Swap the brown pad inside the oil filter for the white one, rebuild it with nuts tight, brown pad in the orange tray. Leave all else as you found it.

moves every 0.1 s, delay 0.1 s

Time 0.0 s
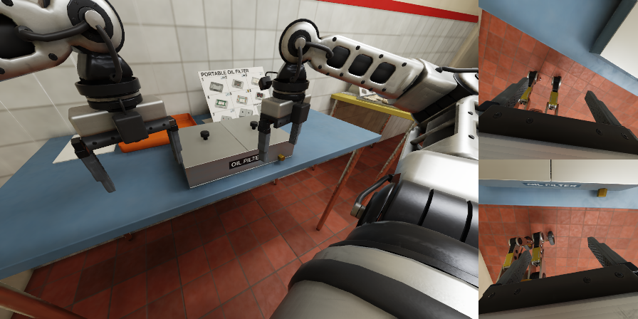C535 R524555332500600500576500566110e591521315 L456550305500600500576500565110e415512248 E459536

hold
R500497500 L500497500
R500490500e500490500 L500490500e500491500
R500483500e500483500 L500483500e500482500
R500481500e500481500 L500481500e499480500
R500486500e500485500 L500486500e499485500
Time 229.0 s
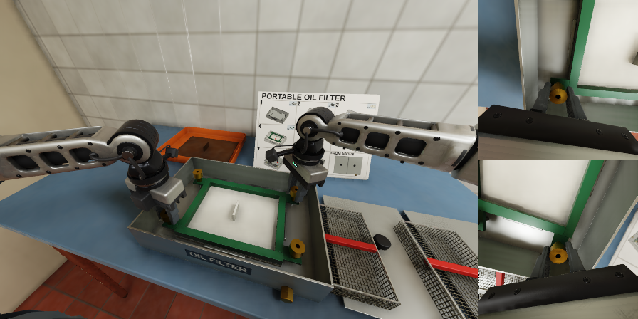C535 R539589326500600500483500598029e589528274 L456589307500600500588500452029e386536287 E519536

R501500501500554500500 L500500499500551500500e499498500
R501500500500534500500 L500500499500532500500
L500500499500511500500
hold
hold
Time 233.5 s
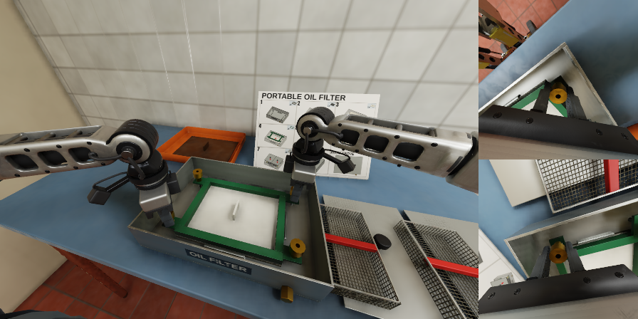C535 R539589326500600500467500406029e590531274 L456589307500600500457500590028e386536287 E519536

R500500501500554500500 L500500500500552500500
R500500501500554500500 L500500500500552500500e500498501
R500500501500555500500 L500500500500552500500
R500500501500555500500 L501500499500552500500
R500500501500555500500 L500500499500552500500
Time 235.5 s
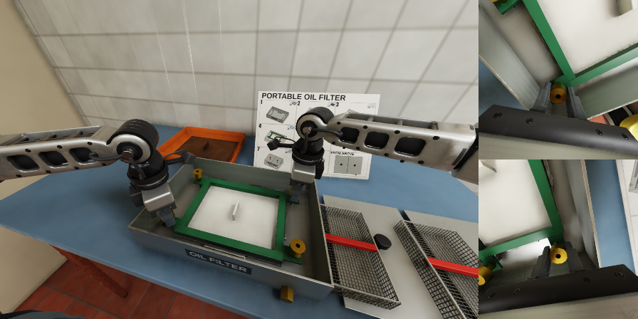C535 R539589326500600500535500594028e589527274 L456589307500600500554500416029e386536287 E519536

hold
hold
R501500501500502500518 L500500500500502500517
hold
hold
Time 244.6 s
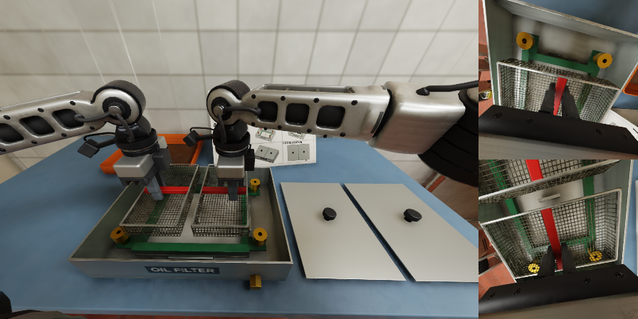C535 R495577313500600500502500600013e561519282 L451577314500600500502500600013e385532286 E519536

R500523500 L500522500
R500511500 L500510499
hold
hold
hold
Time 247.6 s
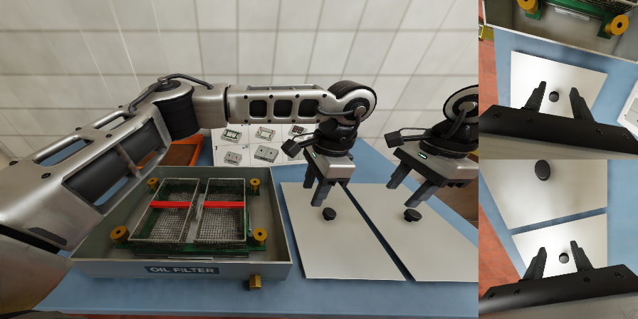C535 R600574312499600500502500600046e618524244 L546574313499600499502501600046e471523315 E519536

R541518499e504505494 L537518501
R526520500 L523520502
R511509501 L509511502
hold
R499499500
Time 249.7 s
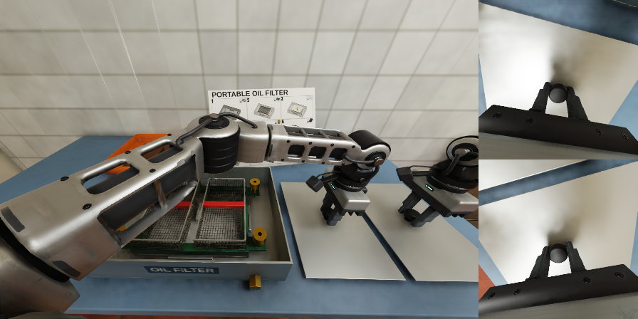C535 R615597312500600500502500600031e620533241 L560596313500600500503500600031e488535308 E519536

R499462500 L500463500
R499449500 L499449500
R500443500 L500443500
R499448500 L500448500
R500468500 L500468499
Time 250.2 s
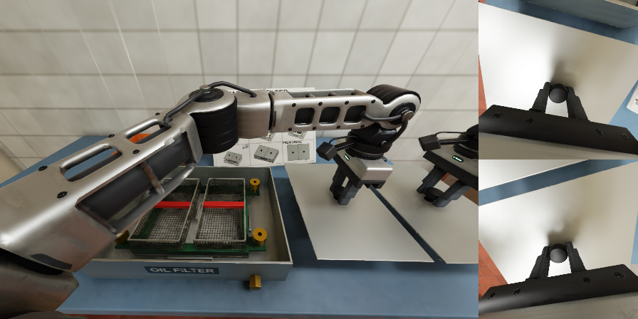C535 R615573312500600500502500600031e620525240 L560573313500600500503500600031e488525307 E519536

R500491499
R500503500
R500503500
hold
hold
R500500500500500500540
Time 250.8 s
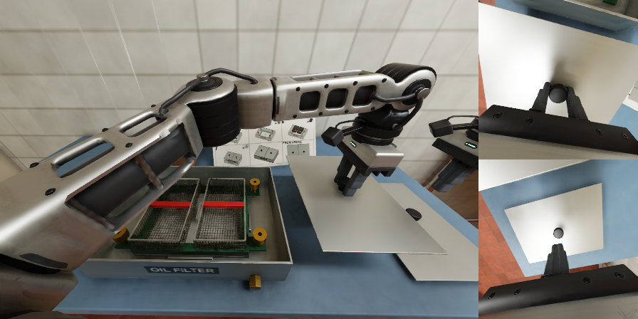C535 R615568312500600500502500600000e619523241 L560568313500600500503500600031e489521306 E519536

R500500500500500500540
R500500500500500500537
hold
R500513500
R500535500e502509499
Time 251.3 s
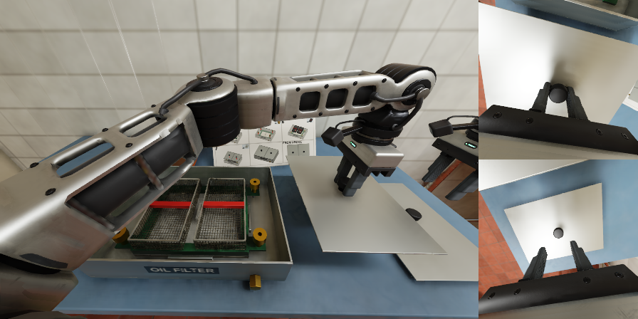C535 R615568312500600500502500600046e619523241 L560568313500600500503500600031e489521306 E519536

R500539499 L500498500
R500520499
hold
hold
hold
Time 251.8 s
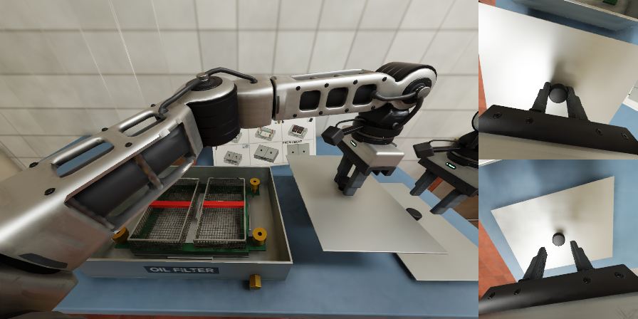C535 R615581312500600500502500600046e620526240 L560568313500600500503500600031e489521306 E519536

R500516500
R500533501
R501538501500499500500
R500531500
R500517500
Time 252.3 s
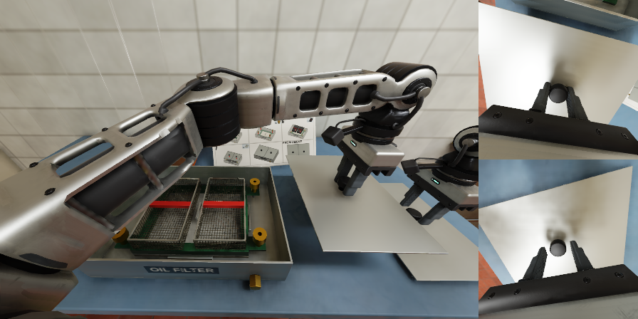C535 R615594313500600500501500600046e620530241 L560568313500600500503500600031e489521306 E519536

R500505500
hold
R500500499500500500460
R500499500500500500460
R500499500500500500465
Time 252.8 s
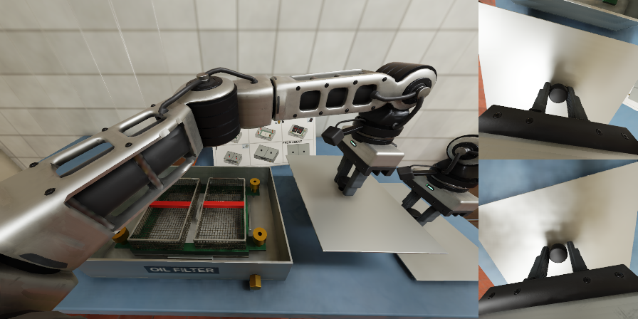C535 R615596312500600500501500600035e620532241 L560568313500600500503500600031e489521306 E519536

hold
R500498500
R500491500
R500480500
R499462500
R499448500
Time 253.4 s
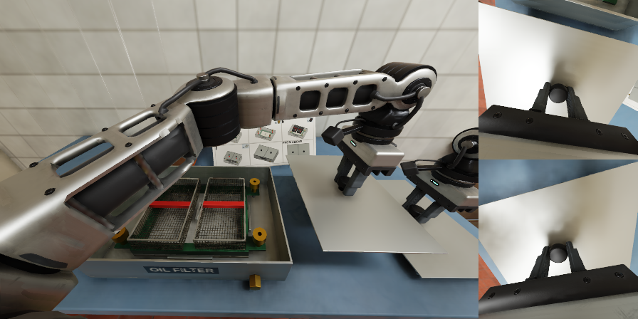C535 R615591312500600500501500600031e620531241 L560568313500600500503500600031e489521306 E519536

R499443500
R499448500
R500468500
R500488500
hold
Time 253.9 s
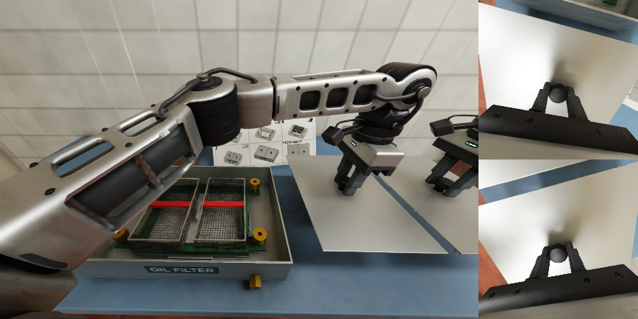C535 R616568312500600500501500600031e619522241 L560568313500600500503500600031e489521306 E519536

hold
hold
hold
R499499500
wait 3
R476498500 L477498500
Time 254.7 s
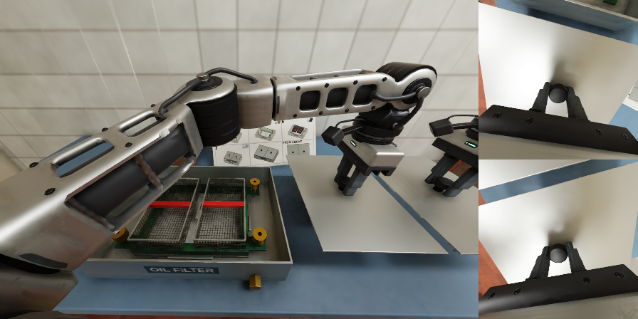C535 R615568313500600500501500600031e619522241 L560568313500600500503500600031e489521306 E519536

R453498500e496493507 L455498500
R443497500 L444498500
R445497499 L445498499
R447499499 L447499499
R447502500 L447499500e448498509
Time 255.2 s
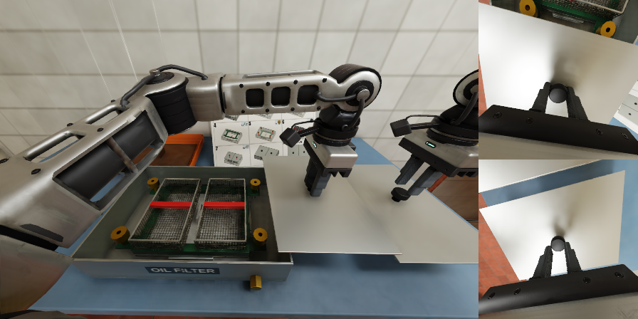C535 R593568313500600500501500600005e617520245 L539569313500600501503499600031e467520316 E519536

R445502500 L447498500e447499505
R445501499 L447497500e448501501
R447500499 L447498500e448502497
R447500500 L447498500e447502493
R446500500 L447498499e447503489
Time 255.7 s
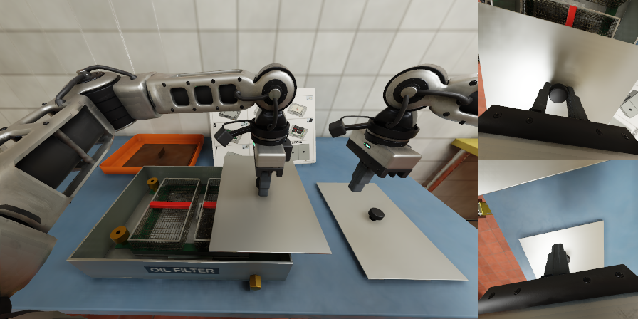C535 R564568313500600500501500600000e608518256 L510568314500600500503500600031e438521318 E519536

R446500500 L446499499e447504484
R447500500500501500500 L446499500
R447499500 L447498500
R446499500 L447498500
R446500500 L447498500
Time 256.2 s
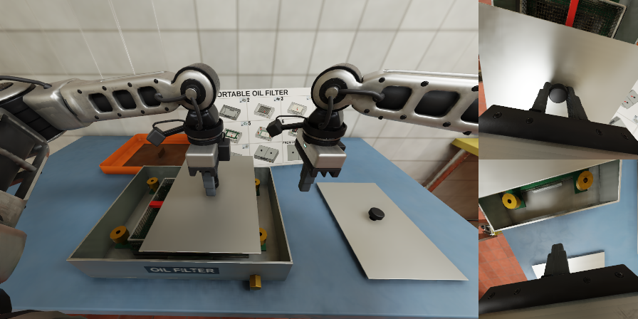C535 R534568313500600500502500600000e592515270 L481568314500600500503500600031e410524308 E519536

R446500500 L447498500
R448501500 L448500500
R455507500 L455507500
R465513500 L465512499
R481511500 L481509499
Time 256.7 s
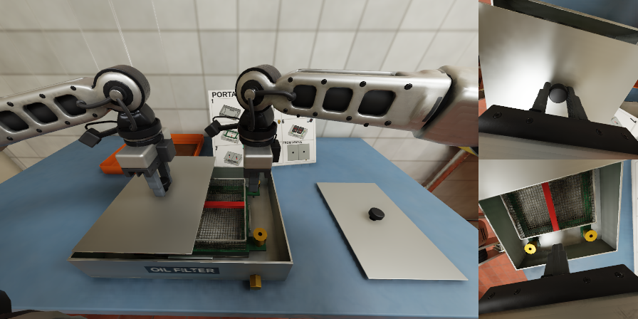C535 R505570313500600500502500600000e569515279 L453570314501600500503500600031e387530288 E519536

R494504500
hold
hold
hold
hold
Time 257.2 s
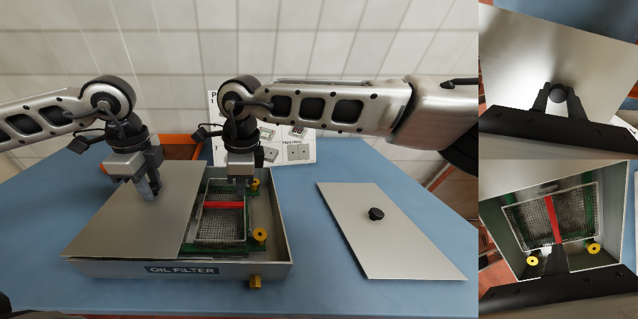C535 R500572313500600500502500600000e565516280 L448573313500600500503500600031e384531284 E519536

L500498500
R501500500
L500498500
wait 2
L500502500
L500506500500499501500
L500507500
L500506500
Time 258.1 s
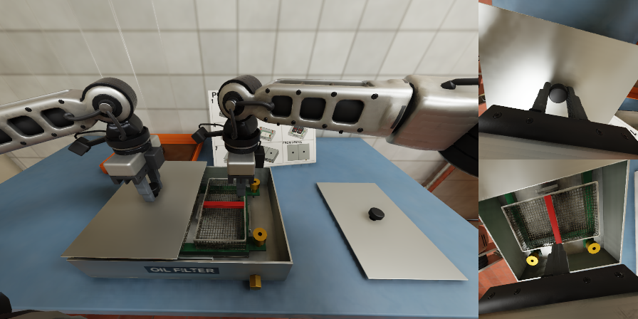C535 R500572313500600500502500600000e565516280 L448574314499600500502500600031e384532284 E519536

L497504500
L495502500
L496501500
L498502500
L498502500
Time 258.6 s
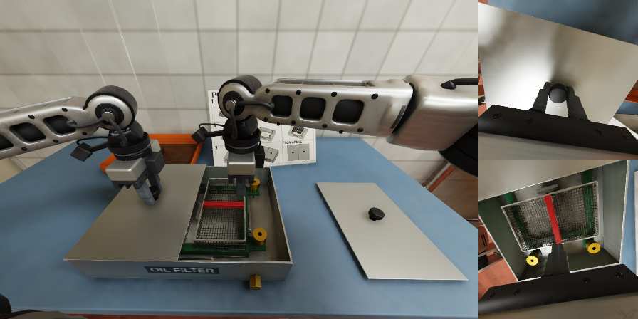C535 R500572313500600500502500600000e565516280 L447577314500600500502500600031e383532282 E519536

hold
hold
R500499500500500500540
R500499500500500500540
R500500500500500500540
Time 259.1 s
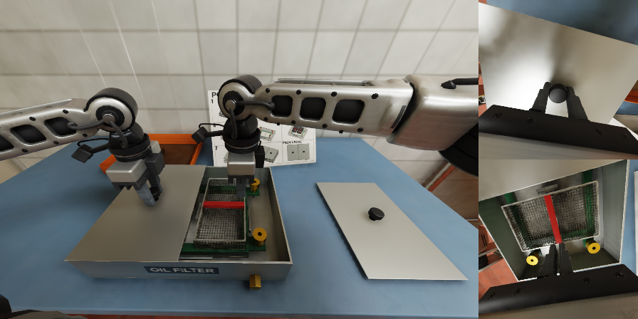C535 R500572313500600500502500600021e565516280 L447577314500600500502500600031e383532282 E519536

hold
R503500500500496500500
R523500500500478500500
R545501500500459500500
R555501500500450500500
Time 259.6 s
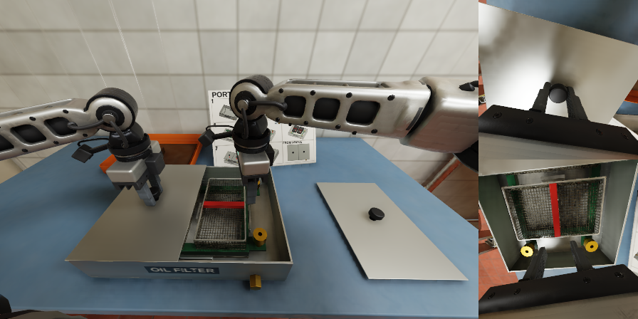C535 R508572313500600500479500598046e569517280 L447577314500600500502500600031e383532282 E519536

R555501500500448500500
R554501499500448499500
R555501500500449499500
R555501500499449500500
R555501500500448500500
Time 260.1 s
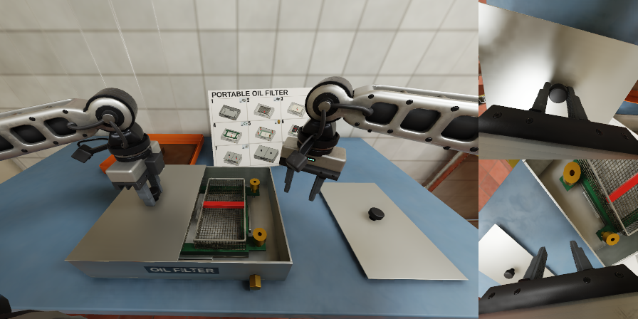C535 R538573313500600500407500537046e593521270 L447577314500600500502500600031e383533282 E519536

R554501500500448499500
R554501500500448499500
R554501500500449500500
R553501500500450500500e521503475
R552501500500450500500e518502476
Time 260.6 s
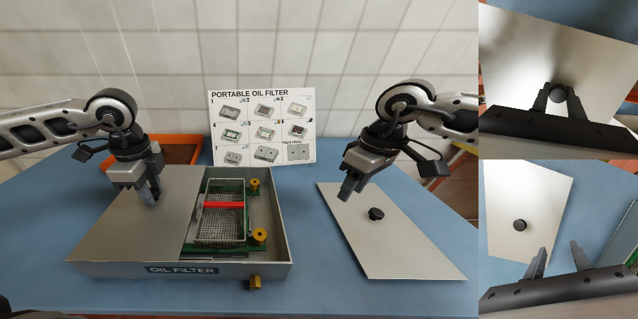C535 R569574313500600500417500444046e610526256 L447577314500600500502500600031e383533282 E519536

R551501500500450499500e515502478
R543511500500450499500
R532521500500450500500
R518518500500466500500
R506507500500487500500
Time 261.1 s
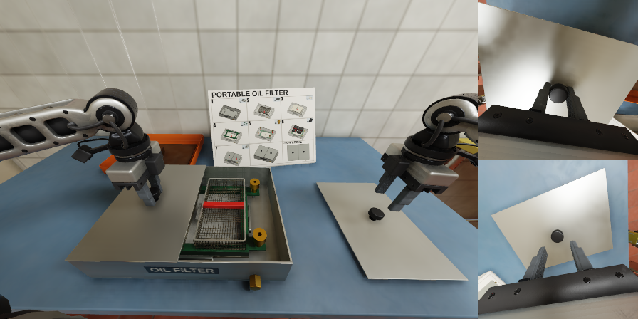C535 R592580313499600500494500400046e617530246 L447578314500600500502500600031e383532282 E519536

hold
hold
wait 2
R499499500
R498499500
hold
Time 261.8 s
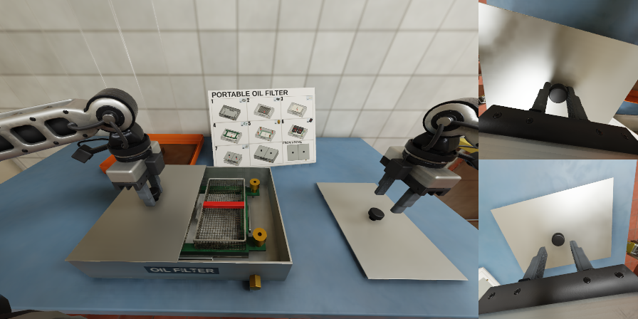C535 R592581313500600500499500400046e618530246 L447578314500600500502500600031e383533282 E519536

hold
hold
R499517500
R499534500501500499500
R500538500
R500532500
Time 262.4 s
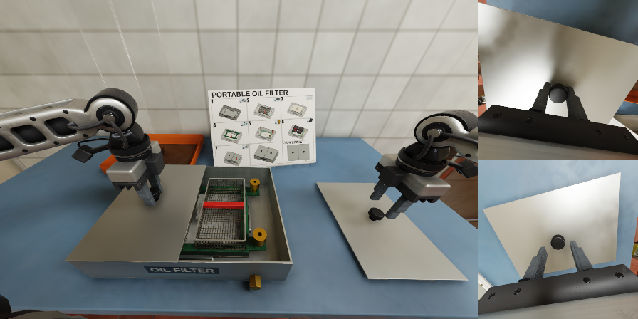C535 R592588313500600500499500400046e618533246 L447578314500600500502500600031e383532282 E519536

R500518500
R500505500
hold
R500500500500500500460
R499500500500500500460
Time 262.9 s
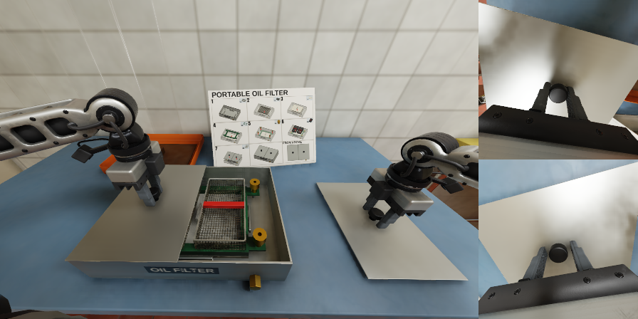C535 R592597313500600501499501400046e618537246 L447578314500600500502500600031e383533282 E519536

R499500500500500500469
hold
R499498500
R499491500
R500480500
R500462500
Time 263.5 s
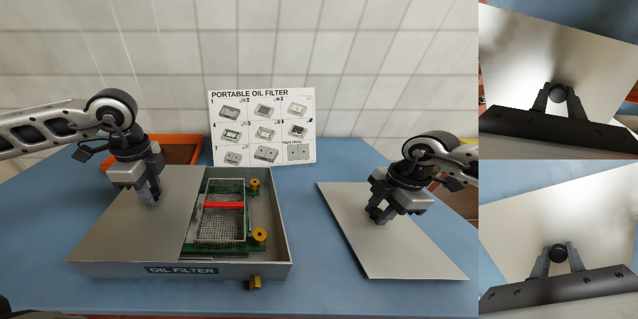C535 R592595313500600500499500400031e617537246 L447577314500600500502500600031e383532282 E519536

R500448500
R499443500
R499448500
R499468500
R499489500
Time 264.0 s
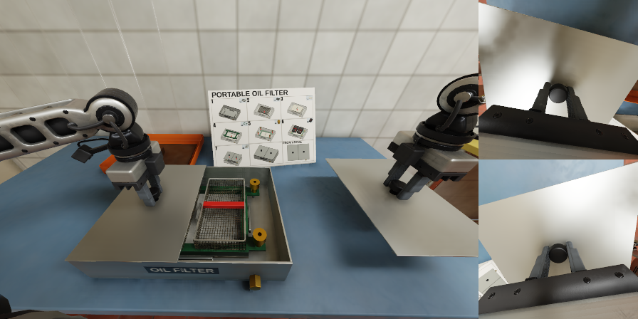C535 R592569313500600501499501400031e617527246 L447578314500600500502500600031e383533282 E519536

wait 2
R500498500
hold
R487498500e498496502
R465498500e493495510
R449498500e488497518
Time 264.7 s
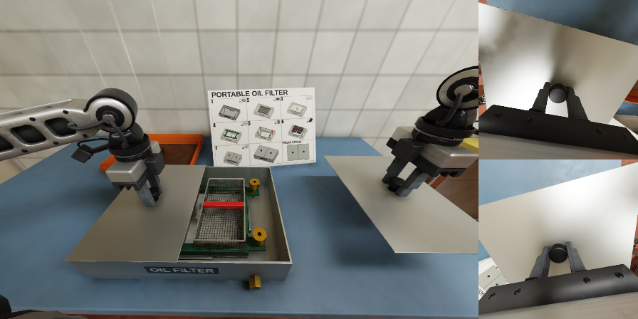C535 R587569313500600501499501400031e616526247 L447577314500600500502500600031e382532282 E519536

R445498499e484495522
R445499499
R446498500
R446498500
R446498499
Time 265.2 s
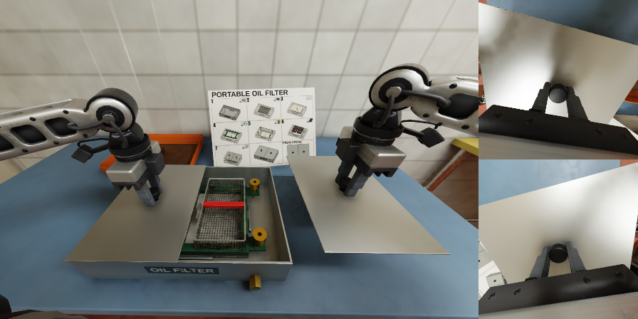C535 R561568313501600500499500400031e607523259 L447577314500600500502500600031e383532282 E519536

R445498499500499500500
R445498500
R446499500
R446499499
R446498499
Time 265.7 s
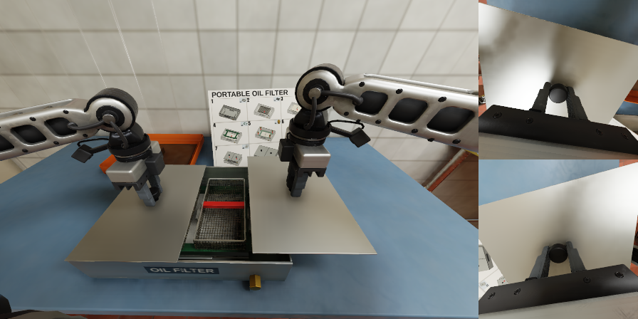C535 R528569313501600500499500400031e590522273 L447577314499600500502500600031e383532282 E519536

R446498500
R451502500
R458510499
R472512499
R488506500
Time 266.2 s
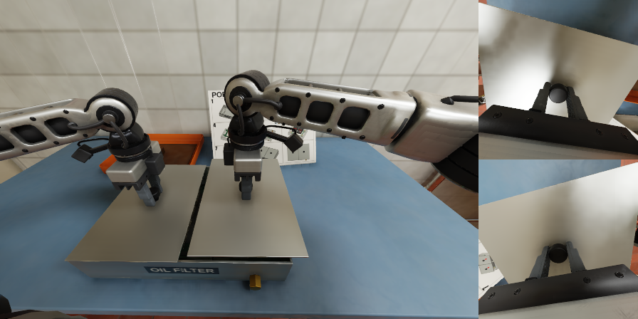C535 R502572313501600500499500400031e567522281 L447577314500600500502500600031e383532282 E519536

hold
hold
hold
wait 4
R495503499
R490506499499501500500
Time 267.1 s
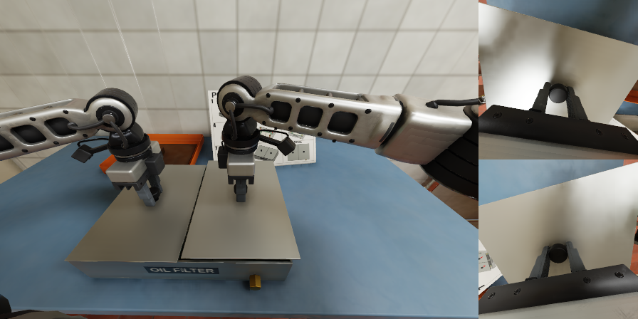C535 R500573313501600500499500400031e565523282 L447577314500600500502500600031e383532282 E519536

R492507499
R498506500500500500500
R502504500
R504501500
R504501499
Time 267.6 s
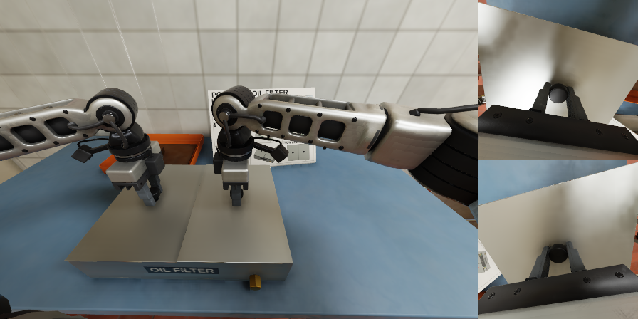C535 R498576313501600500499500400031e563525282 L447577314500600500502500600031e383532282 E519536

R503503499
hold
R503501500
hold
hold
R503502500499500499515 L498501500499500500515
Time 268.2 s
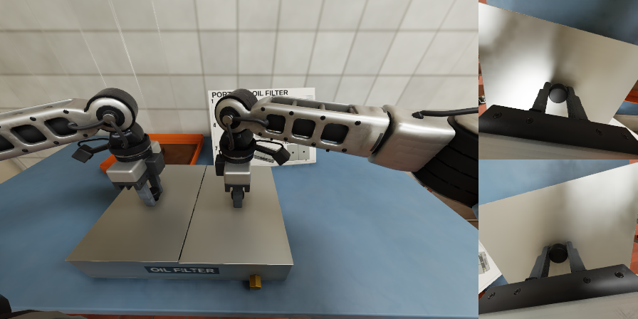C535 R499578313500600500499500400031e564525282 L447577314500600500502500600031e383532282 E519536

hold
hold
L499500499500500501500
R500492500 L500492499
R500477500 L500477500
